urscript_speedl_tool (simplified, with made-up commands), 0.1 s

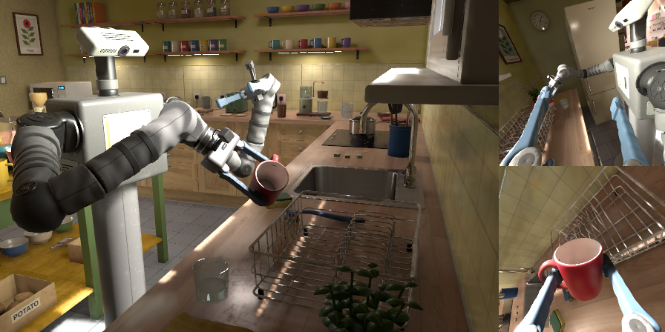R 41 284 925, 79 61 2, -43 59 -68, 75. L -50 113 1395, -48 7 -88, -79 41 46, 124. Camera 492, 0 25 97, 100 1 0

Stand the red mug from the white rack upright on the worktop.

right: speedl(in_tool([-0.059, -0.031, -0.028, 0.33, 0.12, -0.68]), a=5)
right: rq_move(120)
left: speedl(in_tool([0.000, 0.000, 0.000, 0.00, 0.00, 0.00]), a=5)
left: rq_move(0)
